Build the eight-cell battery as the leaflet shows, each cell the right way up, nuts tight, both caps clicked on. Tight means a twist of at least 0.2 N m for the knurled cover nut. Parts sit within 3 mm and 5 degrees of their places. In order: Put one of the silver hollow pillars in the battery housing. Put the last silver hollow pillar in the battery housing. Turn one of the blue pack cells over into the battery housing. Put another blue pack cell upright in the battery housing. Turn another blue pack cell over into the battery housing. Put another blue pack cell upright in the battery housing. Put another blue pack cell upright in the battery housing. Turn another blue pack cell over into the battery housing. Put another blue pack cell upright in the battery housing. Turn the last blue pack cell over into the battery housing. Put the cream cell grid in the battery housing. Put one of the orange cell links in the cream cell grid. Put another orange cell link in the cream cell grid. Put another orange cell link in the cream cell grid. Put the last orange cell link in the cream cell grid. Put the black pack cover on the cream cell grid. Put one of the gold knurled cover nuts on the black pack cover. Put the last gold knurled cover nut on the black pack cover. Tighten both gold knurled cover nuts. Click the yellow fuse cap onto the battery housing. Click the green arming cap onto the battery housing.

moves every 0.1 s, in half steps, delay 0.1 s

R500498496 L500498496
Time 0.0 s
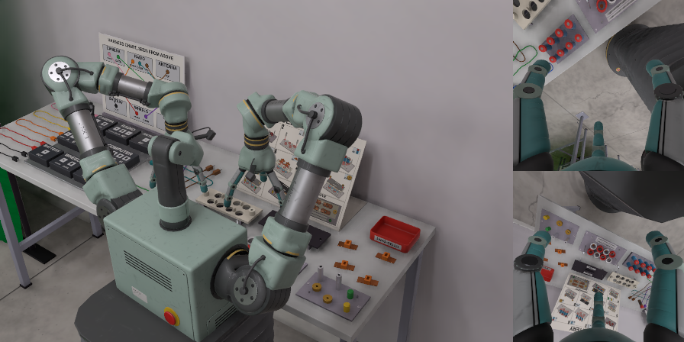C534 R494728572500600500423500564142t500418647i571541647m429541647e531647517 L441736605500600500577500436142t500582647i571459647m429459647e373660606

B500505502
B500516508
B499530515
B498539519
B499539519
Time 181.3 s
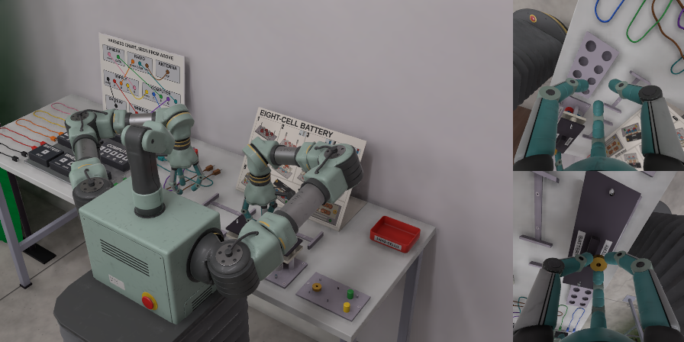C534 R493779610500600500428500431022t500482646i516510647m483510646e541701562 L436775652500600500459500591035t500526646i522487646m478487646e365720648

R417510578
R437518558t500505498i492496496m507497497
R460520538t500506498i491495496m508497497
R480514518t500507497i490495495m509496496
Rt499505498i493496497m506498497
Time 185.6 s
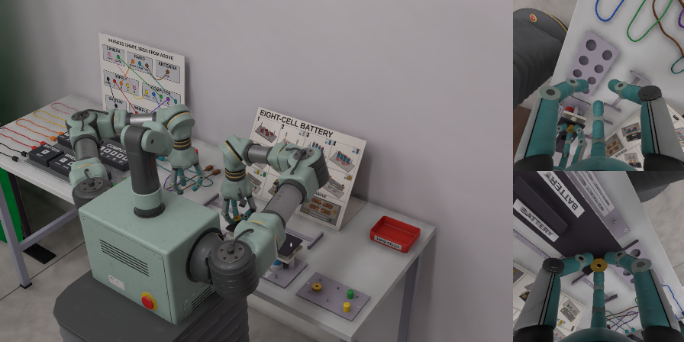C534 R477787626500600500404500527023t500482646i517510647m482511646e525713576 L436775652500600500459500591034t500525646i522487646m478487646e366720648

R502470496500496500500t500492500i507504500m493504500 L546472469502460500500
R514452483500478500500t500487500i512507499m490505500 L561478458500448500500
R529442469500454500500i510506500 L570486451500438500500
R547446453502428500500 L576496448500434500500
R561458442502408500500i502501500 L580502446500432500500
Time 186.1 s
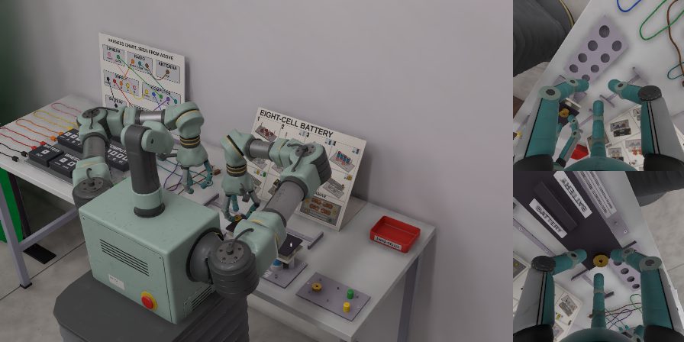C534 R478781624500600500402500517046t500469646i527516646m473516646e527708574 L445771646500600500436500577034t500525646i522487646m478487646e376719651

R570472433500396500500t500499500 L582508445500432500500
R572482431500390500500 L583512443500432500500
R574490430500390500500 L585520441500432500500
R572494429500390500500 L585526441500432500500
R574498430500390500500 L585536443500440500500
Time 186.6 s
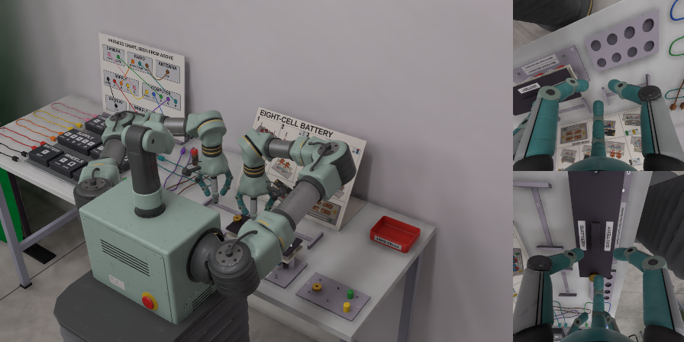C534 R492775612499600501414500450051t500467646i529517646m471517646e540701562 L462773635500600500408500538034t500525646i522487646m478487646e395725652

R574502430500388500500 L576542448500450500500
R576508428500388500500 L557542460500468498500
R576512426500388498500 L535536474
R576520426500388498500 L516522486
R577526424500390498500
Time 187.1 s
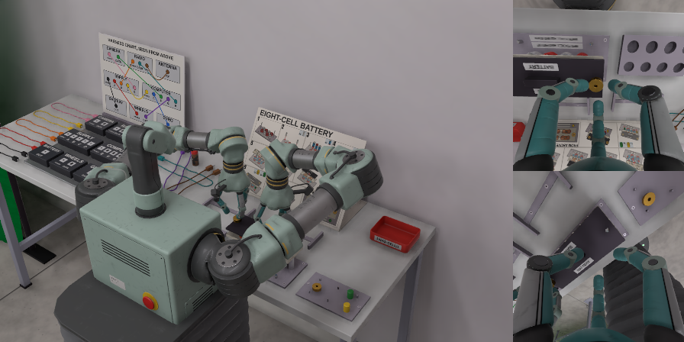C534 R508776598499600501474500403051t500466646i529517646m471517646e553698547 L476781626500600500400500507034t500525646i522487646m478487646e411733650

R581538424500390500500
R583550420500392500500
R581568424500402500500
R574582430500418500500e535536433
R559596442500444500500
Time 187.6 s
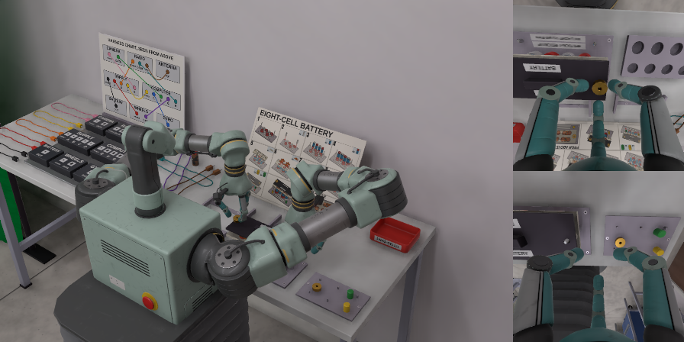C534 R524785583499600501548501412051t500466646i529517646m471517646e563700529 L477783625500600500400500507034t500525646i522487646m478487646e412735650

R541598458500466498500
R523584474500484498500
R512562485
R505534492
hold
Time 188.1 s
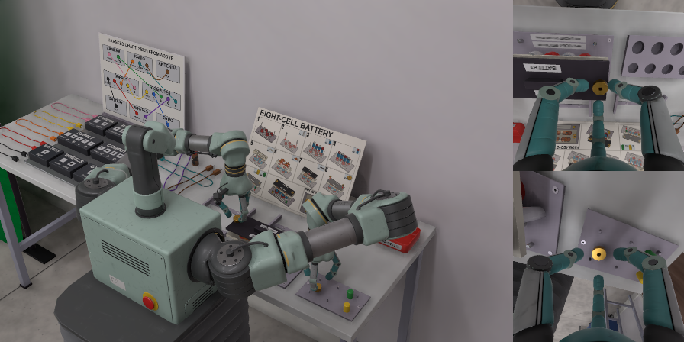C534 R533803574499600500570501428051t500466646i529517646m471517646e567710523 L477783625500600500400500507034t500525646i522487646m478487646e412735650

hold
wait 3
L498498500
R496498502 L496498502
R494498501
hold
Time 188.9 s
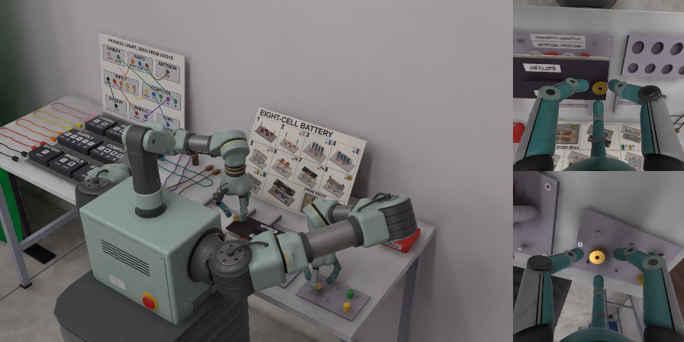C534 R533805574500600500569501428051t500466646i529517646m471517646e567711523 L477783625500600500400500507034t500525646i522487646m478487646e412735650

hold
hold
hold
R498504500t500504500i496498500m504498500 L498506500
R500512500 L498516500
R500520502m504498500 L496522500
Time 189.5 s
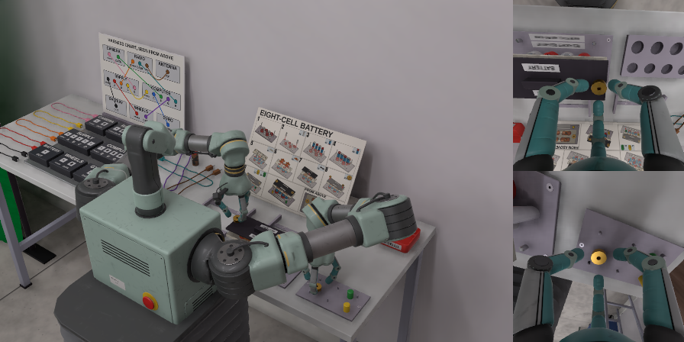C534 R533806574500600500569501428048t500468646i528516646m472516646e567711524 L477783625500600500400500507034t500525646i522487646m478487646e411735650

R500522502t500504500i496498500m504498500 L496522500
Ri497498500m504498500 L498516500
Rt500504500i497498500m504498500
R498500498t500504500i497498500m504497500
Ri497498500m504497500 L498498498
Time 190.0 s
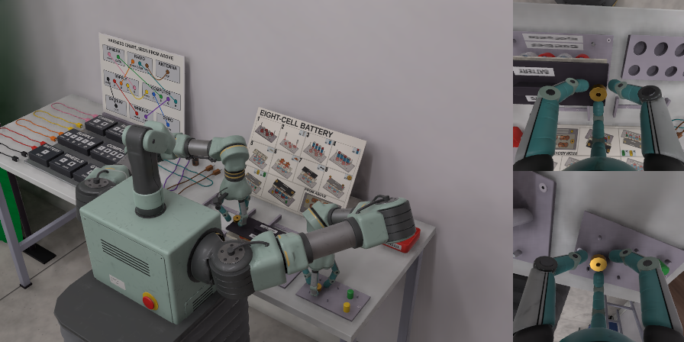C534 R533809575500600500569500428035t500475646i522513646m479513646e567714525 L476787626500600500400500507034t500525646i522487646m478487646e411738650

Rt500504500i497498500m504497500
Rt500504500i496498500m504498500
Ri496498500m504498500
Rt500504500i496498500m504498500
Rt500504500i496498500m500499500
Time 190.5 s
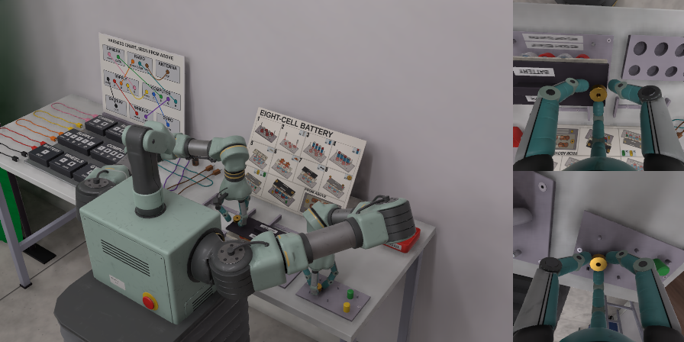C534 R533809575500600500569501428025t500479646i518511646m483510647e567714525 L476787626500600500400500507034t500525646i522487646m478487646e411738650

R498496498t500499500i496498500m499500500
R498486498t500502499i497498498m504497498
R496472500500496500500t500504498i494496497m509495496
R493448505500478500500t500506498i495496497
R489430513500454500500
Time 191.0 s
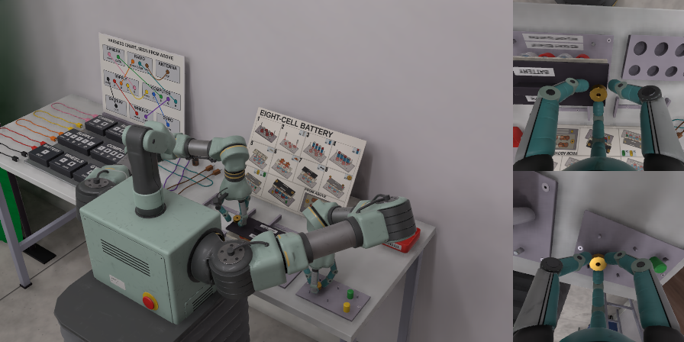C534 R533807575499600500570501429022t500480646i516509646m484509646e567713524 L477787626500600500400500507034t500525646i522487646m478487646e411738650

R482422520500426500500m507497497
R477428526500406500500i494497497
R475438529500394500500m507496497
R474446531500390500500t500506497i492496496m508495496
R474452531500388500500t500507497m509495496e472450535
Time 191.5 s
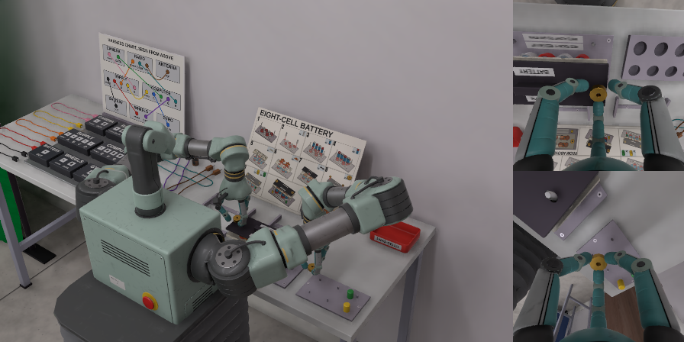C534 R529794579499600500597501478022t500480646i516509646m484509646e564702527 L476787626500600500400500507034t500525646i522487646m478487646e411737650

R472456531500388500500i491495496
R472460531500388500500
R472462531502388500500
R472464533502388500500
R472466533502388500500
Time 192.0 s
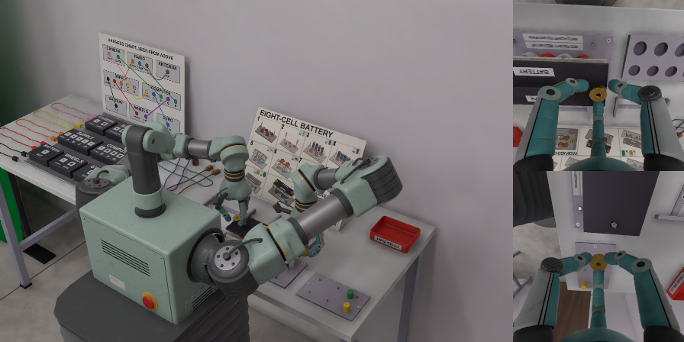C534 R524785587499600500580500560021t500481646i516509646m484509646e558692535 L476787626500600500400500507034t500525646i522487646m478487646e411738650

R470470533500388500500
R470474535500390500500
R470482535500394500500
R470490535500404500500
R475502527500430500500
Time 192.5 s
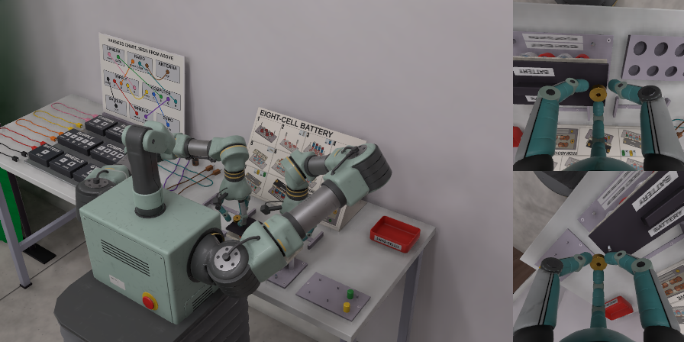C534 R519781594499600500523500597021t500481646i516509646m484509646e554689540 L476787626500600500400500507034t500525646i522487646m478487646e411738650

R482512520502458500500
R489514511t500506498i493496497m508496497
Rt500505498i494497497m507496497
hold
hold
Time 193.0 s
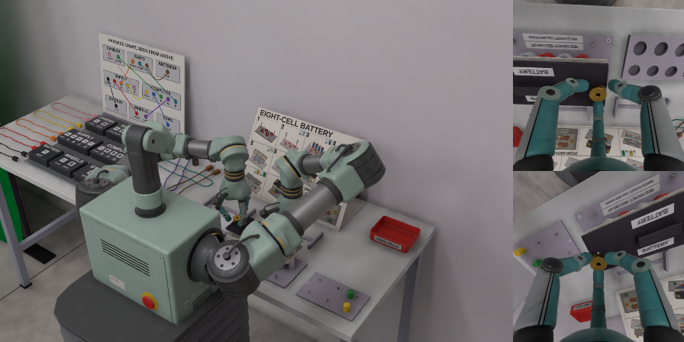C534 R516783597499600500498500600022t500481646i516510646m484509647e551691545 L476787626500600500400500507034t500525646i522487646m478487646e411738650

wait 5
R500496496
hold
R500496496500498500500
R500498498
hold
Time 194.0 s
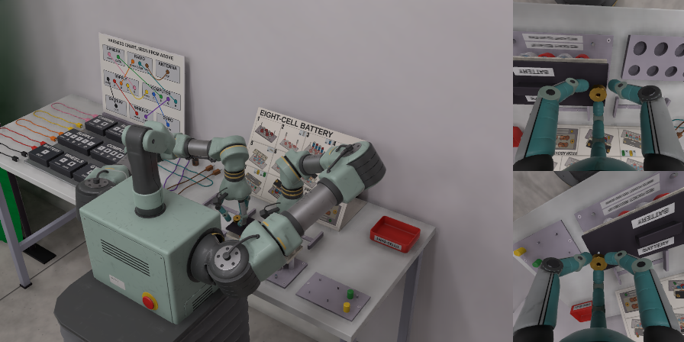C534 R516783597499600500498500600022t500481646i516510646m484509647e551691545 L476787626500600500400500507034t500525646i522487646m478487646e411738650

hold
hold
R498502498500500498500
R498508498
R496512498
R498514498
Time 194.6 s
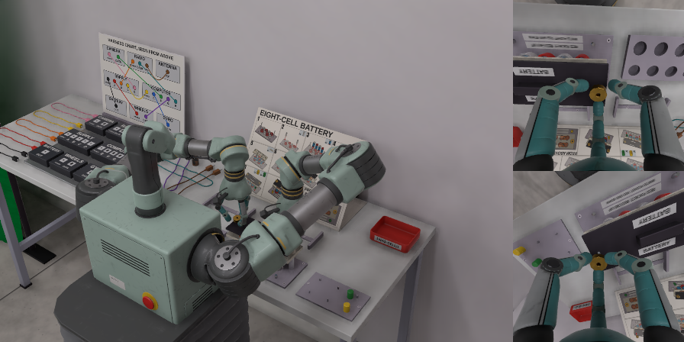C534 R516783597500600500498500600022t500481646i516510646m484509647e551691545 L476787626500600500400500507034t500525646i522487646m478487646e411738650

R498516498
R498514496
R498510496
hold
hold
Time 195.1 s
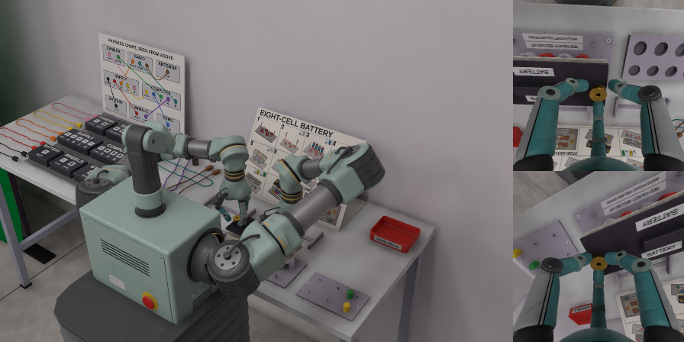C534 R516787597500600500498500600022t500481646i516510646m484509647e551693546 L476787626500600500400500507034t500525646i522487646m478487646e411738650

R498500498500546500500t500506497i492494496m510495495 L498498498500504500500t500496500i497502500m503502500
R498500498500590500500t500509496i489492494m513493493e500506504 L498498498500508500500
R498500498500626500500t500510496i487492494m514492493 L500498498500514500500t500496500i497502500m503502500
R498500498500640500500 L500496498500524500500t500496500i496502500m504502500
R498500498500644500500i486494494m512491494 L498496498500558500500t500496500i497502500m503502500
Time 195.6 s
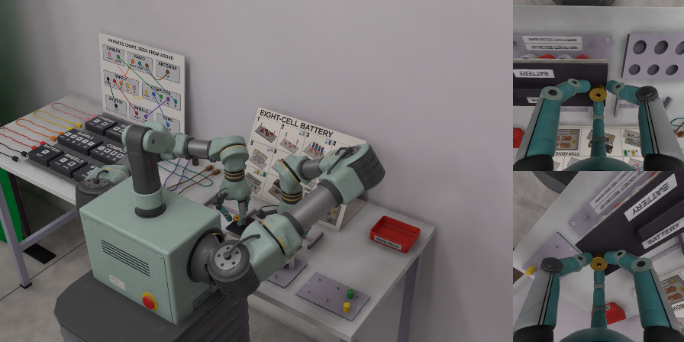C534 R516787597500600500543500590021t500481646i517508646m486510646e551694547 L476787626500600500401500512027t500521646i519489646m481489646e411737650

R498500498500644500500m512491493 L498498498500596500500t500496500i496502500m504502500
R498500498500644500500 L498498498500624500500t500501500i496502500m500499500
R500500498500644500500 L498498498500638500500t500498499i498501499m503501499
R500500498502644500500e506514499 L498496500500642500500t500494497i494505496m508504496
R500500498502644500500 L498496500500642500500t500489496i490508494m513508494
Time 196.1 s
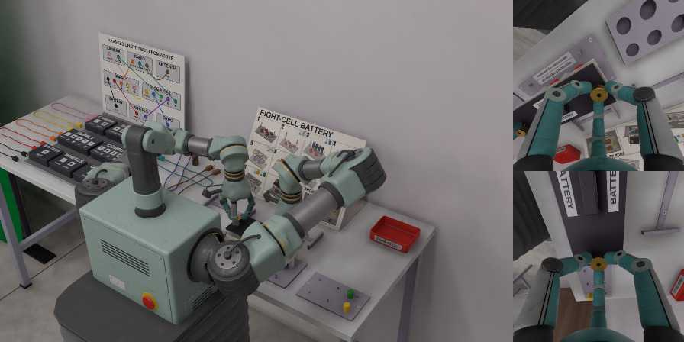C534 R516787597500600500598500522020t500481646i516509646m485509646e553696546 L476787625500600500426500568024t500520647i516490647m482490647e411732650

R500500498500644500500 L500496500500642500500t500488495i489508494m514508493
R500500498500644500500 L500496498500642500500
R500500498500646500500 L500496498500642500500m513508493
R500500498500646500500 L500496496500642500500m513509493
R500500498500644500500 L500496496500642500500i490506495
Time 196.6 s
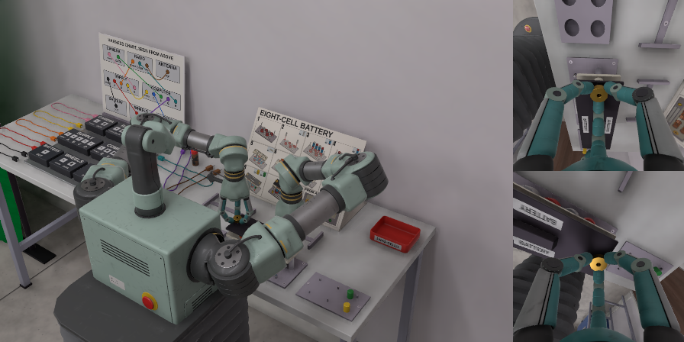C534 R516787597500600500571500429020t500481646i516509646m485509646e554698546 L476787626500600500517500598020t500518646i515492645m483490646e411723651

R500498498500644500500e506516499 L500496496500644500500
R500498498500644500500 L498496496500644500500
R500498496500644498500 L498496496500644500500
R500500496500644498500 L498496496500642500500
R500500496500644498500i486495494 L498496496500642500500
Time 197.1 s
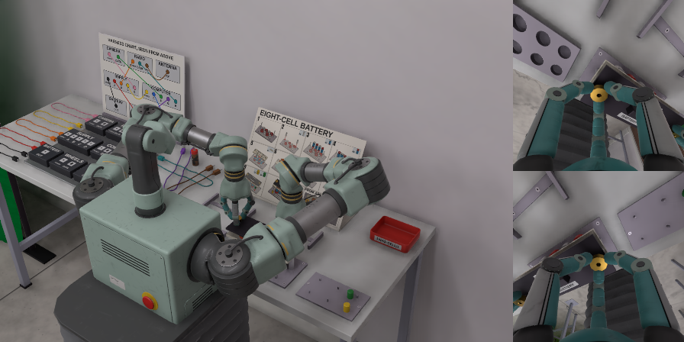C534 R516787597500600500477500403021t500481646i516509646m485509646e555702545 L476787626500600500593500538020t500518646i515492646m483491646e411716650

R500500496500644500500 L498496496500642502500
R500498496500644500500 L496496496500642502500
R500498496500644500500 L496496496500642502500i489505494m512509493
R500498496500644500500e506524499 L496496496500644500500
R498498496500644500500 L496496496500644500500
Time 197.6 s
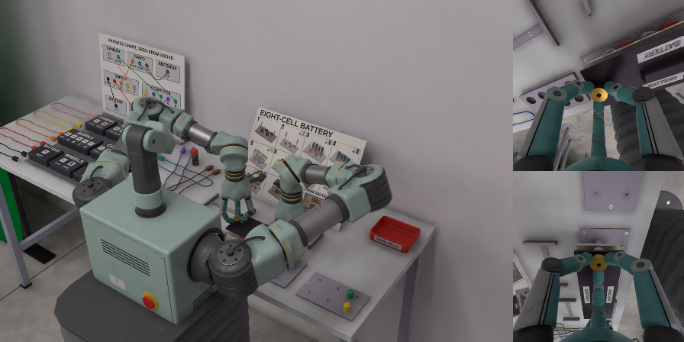C534 R516787597500600500405500467021t500481646i515510646m484509646e557706544 L477787626500600500582500443020t500518646i515492646m483491646e413710649

R498498496500644500500 L494496495500644500500
R498498498500644500500i488493493 L494496495500642502500
R498498498500636500500 L494496497500642502500m511510494
R498498498500598500500 L494496497500642502500
L496496498500642500500
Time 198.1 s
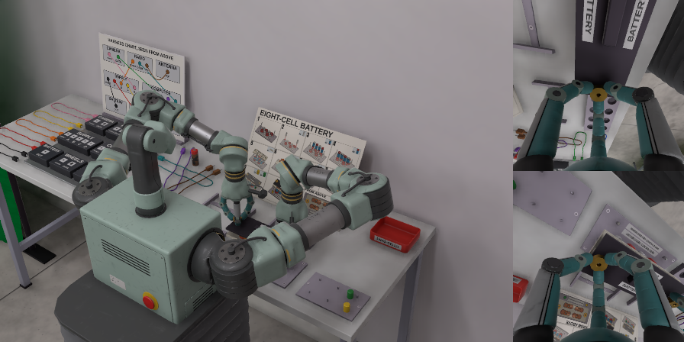C534 R516787597500600500427500569021t500482646i516510646m484509646e559712543 L477787626500600500485500401020t500518646i515492646m483491646e414704648

R498498498500522498500t500505498i491495496m509493496 L494496499500642500500
Rt500506497i490494495m511492495 L496494500500636500500
Rt500508497i488493494m512492494 L496496500500598502500
R498498498500500500500t500509496i487493493m514491493 L496496500500556502500
hold
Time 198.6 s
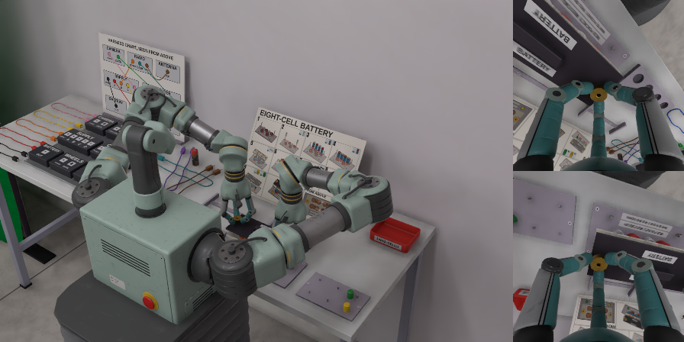C534 R516787597500600500439500579021t500482646i516510646m484509646e559713543 L477787625500600500416500445020t500518646i515491646m483491647e415701647

hold
Lm512511493
hold
R498498498500496500500t500505498i493496497m507496497 L496494500502494500500t500494498i495503498m506506497
R498498498500490500500t500501500i499500500m501500500 L496494500502490500500t500499500i499500500m501500500
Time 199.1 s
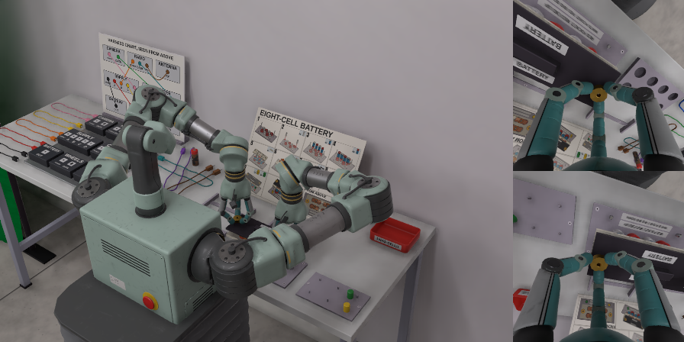C534 R516787597500600500439500579021t500482646i516510646m485509646e559713543 L477787625500600500411500454020t500518646i515491646m483491647e415701647

R498498498500464500500t500498500i501501500m499501500 L496496500502464500500t500502500i501499500m499499500
R498500498500424500500t500497500i502501500m498501500e496482504 L496496500500426500500t500503500i502499500m497499500
R498500498500388500500t500497500i503501500m498501500 L498498500500390500500t500504499i503498499m496499499
R498498498500368500500t500498500 L498498500500370500500
R498496498500360500500m500501499 L498498500500364500500t500502500m499499500
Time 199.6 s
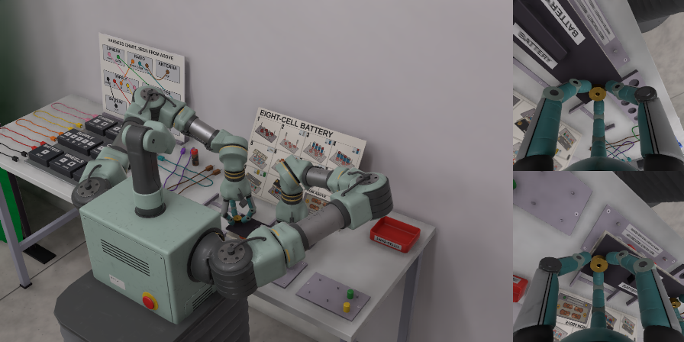C534 R516787597500600500411500546027t500478646i518512646m481511647e558711544 L476787626500600500438500422028t500522646i519489646m480489647e414702647

R498496498500358500500m498501500 L498498500500362500500t500501500
R498498498500356500500t500499500i501500500m498501500 L498498498502362498500i501500500
R498498500500356500500 L498498498502362500500t500501500i501500501
R498498500500356500500 L498498498502362500500
R500496500500356500500t500499501i501500500 L500498498500362500500
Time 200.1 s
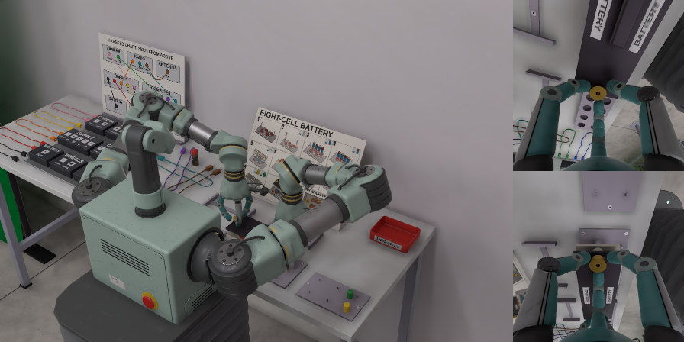C534 R516787597500600500414500450030t500477646i520512646m480512647e557706544 L476787626500600500530500404031t500523646i520488646m479488647e413706648

R500496498500356500500e489478507 L500498498500362500500
R500498498500356500500 L498498498500362498500
R498498498500356500500 L498496498502362500500
R498498498500356500500 L498498498502362500500
R498496498502356500500 L498498498500360500500
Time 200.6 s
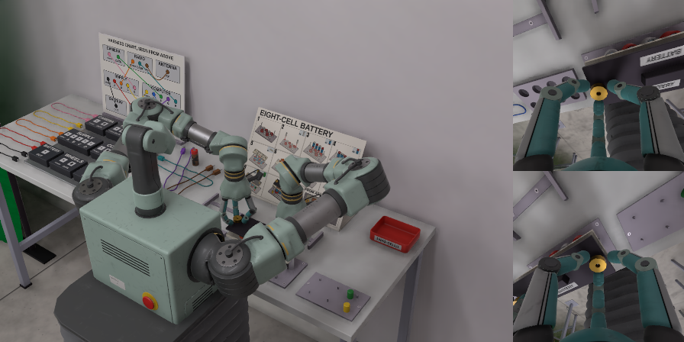C534 R516787597500600499497499400031t500476647i521512646m479512647e555701545 L476787626500600500596500471031t500524646i520488646m479488647e412711650

R500496498500356500500 L498498498500360500500
R498498498500356500500 L498498498500360500500
R498498498500356500500 L500498498502362500500
R498498498500356500500e491484505 L500498498502362500500
R498498498500356500500 L500498498502362500500
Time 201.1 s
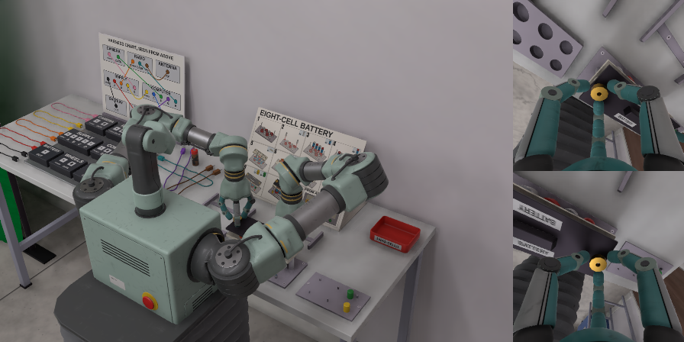C534 R516787597500600500583500445031t500476647i521512646m479512647e554698546 L476787626500600500577500563031t500524646i520488646m479488647e411717650

R498496498500356500500 L498498498500362500500
R500498498500356500500 L498498498500362500500
R500496498500356500500 L498498498500362500500
R498498498500356500500 L498496498502362500500
R498498498500356500500 L498498498502362500500
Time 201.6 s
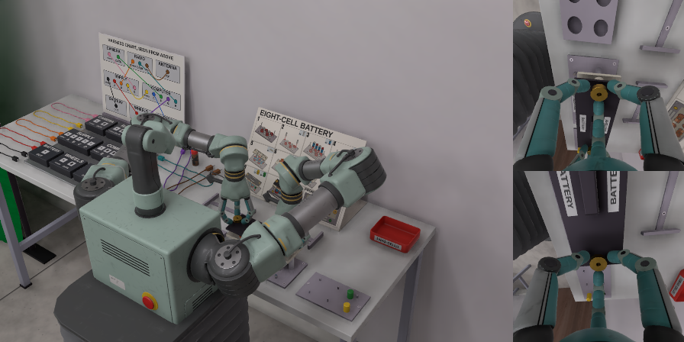C534 R516787597500600500591500542031t500476647i521512646m479512647e552695546 L476787626500600500491500600031t500524646i520488646m479488647e411724651

R498498498500354500500 L498498498500362500500
R500498498500354500500 L500498498500362500500
R498498498500356500500 L498498498500362500500
R498498498500380500500 L498498498502384500500
R498498498500424500500 L498498498502426500500
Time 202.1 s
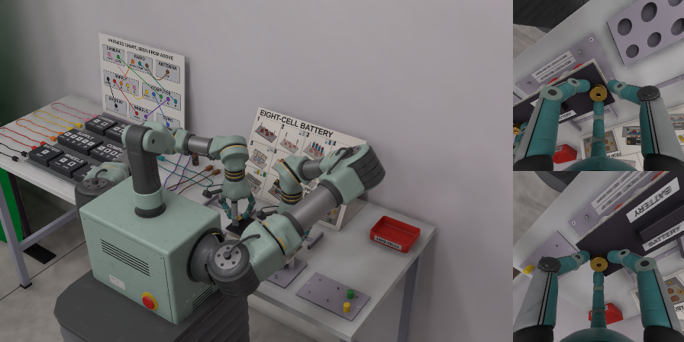C534 R516787597500600500513500599031t500476647i521512646m479512647e552694546 L476787626500600500413500549031t500524646i520488646m479488647e411732650

hold
hold
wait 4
L500496498
L500496496
hold
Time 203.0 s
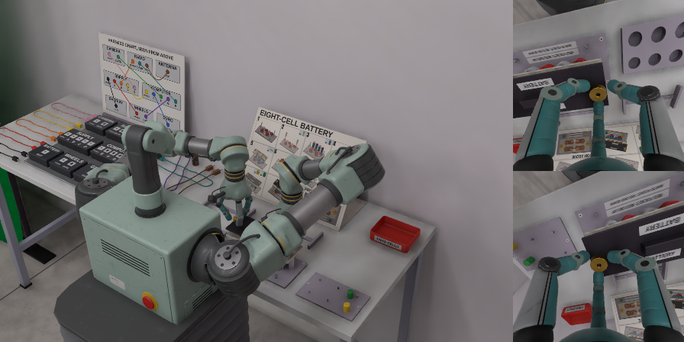C534 R516787597500600500489500599031t500476647i521512646m479512647e551693547 L476787626500600500404499528031t500524646i520488646m479488647e411735650

hold
hold
R500496498500502500500t500505500i497498500m504497500 L498498498500502500500t500496500i497502500m504502500
R500496498500506500500t500506500i496497500m505497500 L498500498500506500500i496502500m505502500
R500496498500514500500t500506500 L498500498500514500500t500496500i496502500m505502500
R498498498500526500500t500506500i496498500m505497500 L500498498500526500500t500496500i496502500m502501500
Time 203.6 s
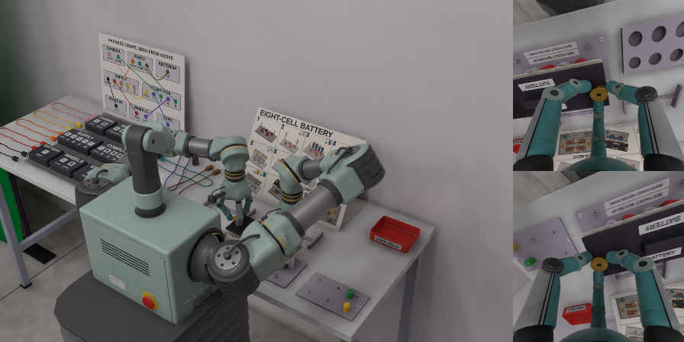C534 R516787597500600500491500600024t500481647i518510647m482510647e551693547 L476787625500600500405499530025t500521646i518490647m482490647e411734650

R498498498500560500500t500503499i497498499m504498498e498502504 L500498498500558500500t500498500i496502500m500500499
R498498498500596500500t500509496i489495495m511493494 L498498498500594500500t500501500i496503500
R498498498500624500500t500514492i483491490m518489489 L498498500500620500500t500497499i497502499m506502498
R498498500500638500500t500516491i480490488m519488488 L498498500498632500500t500490496i491506495m513507495
R498496500500642500500t500515492i481490489 L498498500498636500500t500485494i485509491m519510491
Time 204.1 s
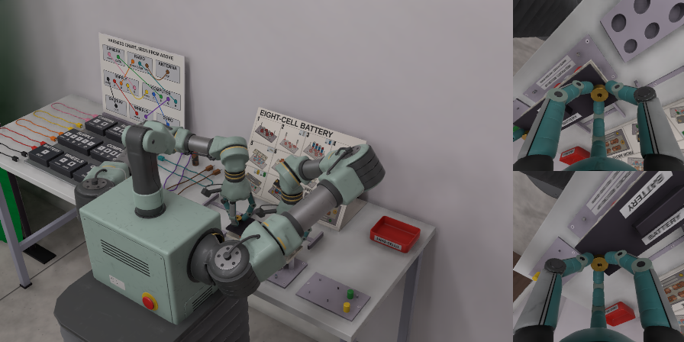C534 R516787597500600500553500585020t500483646i517509646m485509646e552694546 L477787625500600500441500581021t500519647i514490647m483491646e411729650

R498496500500644500500m518490489 L498496500498638500500i485511490
R500496500500644498500 L498496498500638500500t500485493i484512489m518510490
R500496500500644498500 L500496498500638500500i484513489m518511490
R500496498500644498500 L500496498500638500500t500485492
R500496498502644500500e504510498 L500496498500638500500
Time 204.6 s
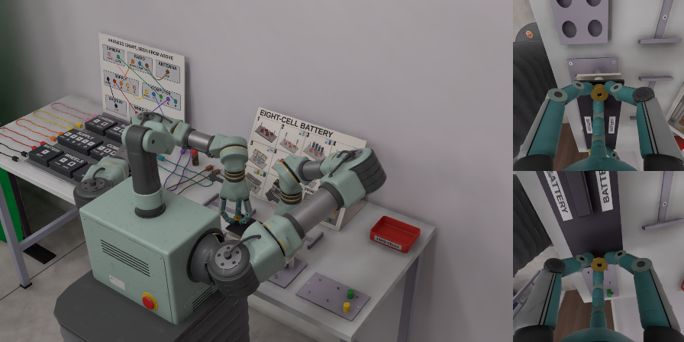C534 R516787597500600499599500510019t500483646i517509646m485508646e552696546 L476787626500600500524500597019t500519647i514491646m484491646e411723651

R502496498502644500500 L500496498500638500500
R502496498502644500500 L500496498500638500500
R502496498500644500500 L500496496500640500500
R502496498500644500500 L500496496500640500500
R502496498500644500500 L500496496500640500500i484514489m517511490
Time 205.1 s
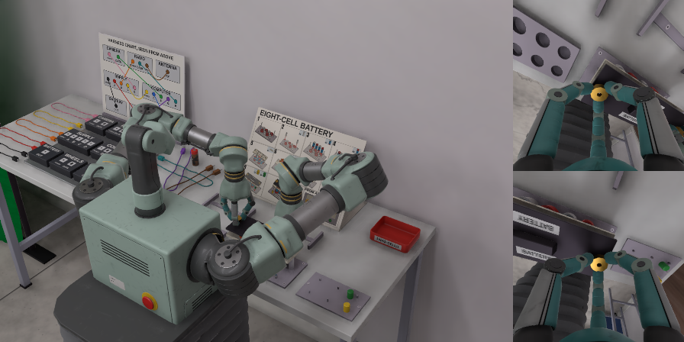C534 R516787597500600500562500421019t500483646i517509646m485508646e554698546 L476788626500600500594500535019t500519646i514491646m485491646e412716650

R502496496500644498500 L500496496498638500500
R502496496500644498500 L500496496500638500500
R502496496500644500500 L500496496500638500500
R503496494500644500500 L499496494500638500500m516512491
R501496494500644500500e506516499 L499496494500638500500
